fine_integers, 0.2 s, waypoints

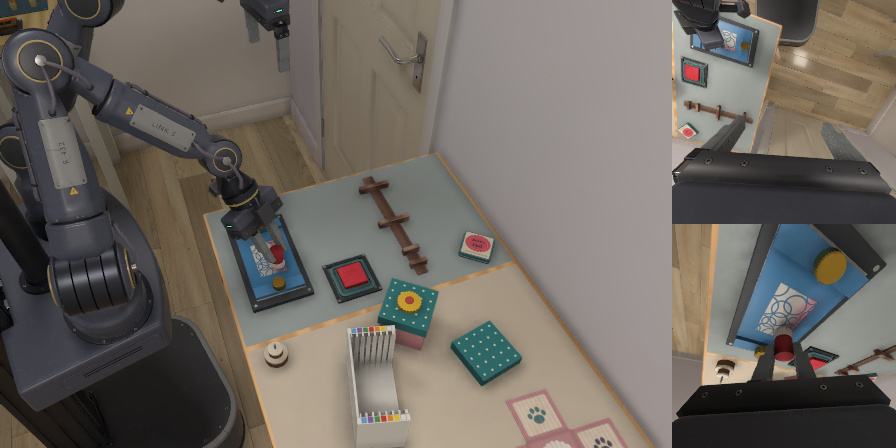R 376 -225 909, 18 -45 -88, 93 38 0, 26. L 520 20 1177, 0 0 -100, 0 100 0, 110. Base. Camera 101 -877 1794, 35 55 -76, 84 -54 0
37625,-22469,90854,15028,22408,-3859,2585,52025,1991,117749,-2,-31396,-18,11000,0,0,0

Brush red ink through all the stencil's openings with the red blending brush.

38785,-16639,90701,15055,22473,-3848,0,52063,2084,117732,0,-31408,-19,11000,-1,0,0
